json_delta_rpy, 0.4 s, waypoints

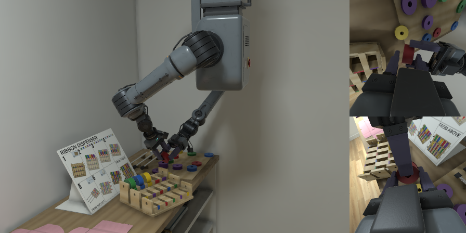R 319 -182 136, 41 74 -53, 88 -48 0, 56. L 330 -162 152, -26 -46 -85, -41 -75 53, 44. Base. Camera -230 1409 677, 29 -94 -20, -96 -29 -3

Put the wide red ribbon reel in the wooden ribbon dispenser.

{"right": {"position": {"x": 0.0, "y": 0.0, "z": 0.1}, "grip": 0.81}, "left": {"grip": 0.00}, "base": {"forward": 0.0, "left": 0.1, "turn_left": 0.0}}
